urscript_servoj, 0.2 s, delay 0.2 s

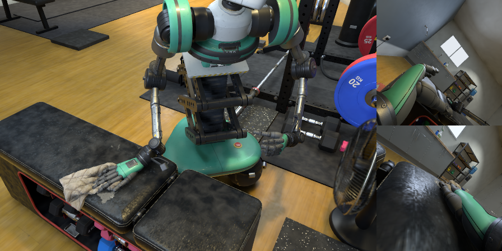R joints -4 11 7 96 -56 -57 98, 395 -484 406, 17 -41 -90, 33 -83 44, 32, tips 56 104 75, 27 144 96, 6 157 98, -17 145 97, -43 122 83. L joints 15 40 -39 85 -8 62 113, 388 77 568, -21 -96 17, -95 16 -29, 96, tips 15 12 123, 21 -106 124, 4 -106 125, -13 -107 122, -28 -104 102. Torso joints 57. Camera 1169 -402 1268, -78 19 -59, 23 97 1
servoj([-0.0618, 0.1979, 0.1300, 1.6801, -0.9820, -0.9867, 1.7022]) # right
rq_move(171) # right
set_thumb([0.056, 0.104, 0.075]) # right
set_index([0.027, 0.144, 0.096]) # right
set_middle([0.006, 0.157, 0.098]) # right
set_ring([-0.017, 0.145, 0.097]) # right
set_little([-0.043, 0.122, 0.083]) # right
servoj([0.2670, 0.6983, -0.6747, 1.4841, -0.1326, 1.0882, 1.9757]) # left
rq_move(0) # left
set_thumb([0.015, 0.012, 0.123]) # left
set_index([0.021, -0.106, 0.124]) # left
set_middle([0.004, -0.106, 0.125]) # left
set_ring([-0.013, -0.107, 0.122]) # left
set_little([-0.028, -0.104, 0.102]) # left
set_torso([0.057])

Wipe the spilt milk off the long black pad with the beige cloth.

servoj([-0.0625, 0.1886, 0.1317, 1.6702, -0.9737, -0.9870, 1.7185]) # right
rq_move(211) # right
set_index([0.023, 0.141, 0.101]) # right
set_middle([0.001, 0.144, 0.112]) # right
set_ring([-0.018, 0.143, 0.100]) # right
set_little([-0.040, 0.122, 0.085]) # right
servoj([0.2667, 0.6997, -0.6741, 1.4878, -0.1326, 1.0851, 1.9759]) # left
